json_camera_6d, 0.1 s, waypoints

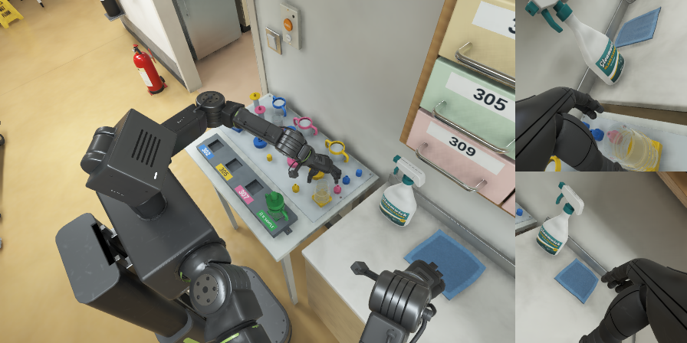R 304 231 644, 14 58 80, 79 -56 26, 81, tips 13 -10 103, 18 89 104, 3 90 105, -11 90 102, -24 88 86. L 214 29 1042, 14 58 80, -99 3 15, 74, tips 13 4 105, 20 -83 105, 5 -83 105, -9 -34 56, -18 -32 51. Base. Camera 1009, -15 -58 -80
{"right": {"position": [0.304, 0.231, 0.644], "rotation": [-0.596, -0.598, 0.535, 0.790, -0.557, 0.257], "gripper": 0.081, "thumb": [0.013, -0.010, 0.103], "index": [0.018, 0.089, 0.104], "middle": [0.003, 0.090, 0.105], "ring": [-0.011, 0.090, 0.102], "little": [-0.024, 0.088, 0.086]}, "left": {"position": [0.214, 0.029, 1.042], "rotation": [-0.061, 0.814, -0.577, -0.988, 0.034, 0.153], "gripper": 0.074, "thumb": [0.013, 0.004, 0.105], "index": [0.020, -0.083, 0.105], "middle": [0.005, -0.083, 0.105], "ring": [-0.009, -0.034, 0.056], "little": [-0.018, -0.032, 0.051]}, "base": [0.000, 0.000, 0.000]}

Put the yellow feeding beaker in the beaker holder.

{"right": {"position": [0.305, 0.231, 0.643], "rotation": [-0.596, -0.598, 0.536, 0.790, -0.557, 0.256], "gripper": 0.081, "thumb": [0.013, -0.010, 0.103], "index": [0.018, 0.089, 0.104], "middle": [0.003, 0.090, 0.105], "ring": [-0.011, 0.090, 0.102], "little": [-0.024, 0.088, 0.086]}, "left": {"position": [0.215, 0.032, 1.047], "rotation": [-0.060, 0.819, -0.570, -0.988, 0.035, 0.153], "gripper": 0.075, "thumb": [0.013, 0.005, 0.104], "index": [0.020, -0.083, 0.105], "middle": [0.005, -0.085, 0.105], "ring": [-0.009, -0.034, 0.055], "little": [-0.018, -0.032, 0.050]}, "base": [0.000, 0.000, 0.001]}
